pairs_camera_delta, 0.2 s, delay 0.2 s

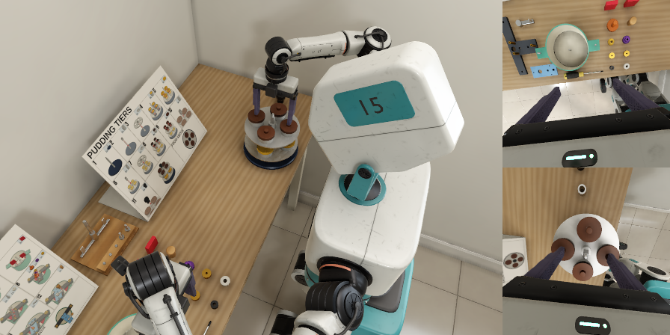R 73 -173 1316, -1 59 81, 92 32 -23, 105. L -161 323 833, -1 59 80, 38 -74 55, 128. Base. Camera 1123, 1 -60 -80

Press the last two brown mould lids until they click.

R: position x=+0 y=+8 z=+12 rotation rx=-0.4 ry=+0.2 rz=-0.4 | L: position x=-1 y=-1 z=+1 rotation rx=-0.2 ry=+0.1 rz=-0.1
